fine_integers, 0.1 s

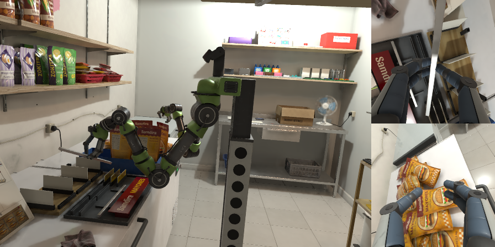R 451 -681 1104, 25 -74 -63, -90 6 -42, 42, tips 0 -30 146, 12 29 147, -12 29 147. L 592 379 1078, 31 32 -89, 91 -38 18, 6, tips 0 12 144, 12 -11 146, -12 -11 146. Base. Camera 14 1624 1477, 11 -98 -17, -99 -12 6
45056,-68102,110428,15983,-20583,11723,4211,0,-3014,14570,1151,2894,14674,-1152,2918,14655,59168,37859,107774,-24433,-16885,-6886,611,0,1235,14403,1151,-1071,14602,-1152,-1101,14596,0,0,0

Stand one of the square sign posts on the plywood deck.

45053,-68086,110440,15984,-20584,11723,4243,0,-3008,14574,1151,2862,14667,-1151,2928,14648,63117,39560,111275,-24920,-13675,-11144,0,0,-713,13443,1151,519,13907,-1152,371,13904,-13,-27,-1
